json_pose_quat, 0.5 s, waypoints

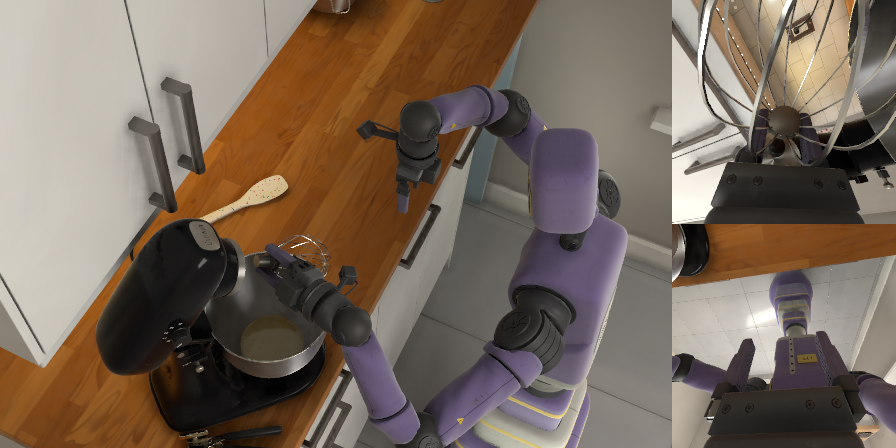R 327 28 285, 0 0 -100, 0 -100 0, 68. L 473 270 294, 96 -28 -2, 14 54 -83, 33. Camera 39 930 1534, 25 -51 -82, -90 -44 1
{"right": {"position": [0.327, 0.028, 0.285], "rotation": [0.000, 1.000, 0.000, -0.001], "gripper": 0.068}, "left": {"position": [0.473, 0.270, 0.294], "rotation": [0.566, -0.245, 0.669, -0.415], "gripper": 0.033}}

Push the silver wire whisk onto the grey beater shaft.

{"right": {"position": [0.327, 0.027, 0.285]}, "left": {"position": [0.473, 0.278, 0.298], "rotation": [0.607, -0.243, 0.642, -0.400], "gripper": 0.000}}
